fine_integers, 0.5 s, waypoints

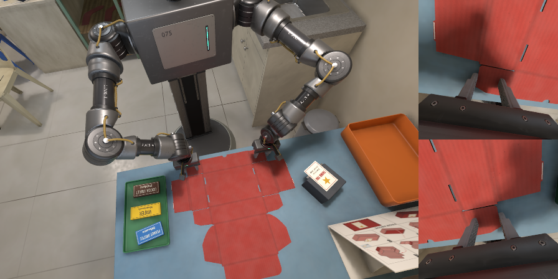R 411 -126 774, 1 8 -100, -13 -99 -8, 46. L 453 217 775, -1 -8 -100, -12 -99 8, 46. Base. Camera 810 -105 1717, -48 10 -87, 31 95 -6
41094,-12553,77450,-30586,1946,-45,4606,45298,21670,77452,30591,-1903,-56,4612,0,0,0

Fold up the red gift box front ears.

41140,-12297,79115,-28445,1803,-261,4475,45298,21406,79045,28464,-1751,-252,4487,0,0,4
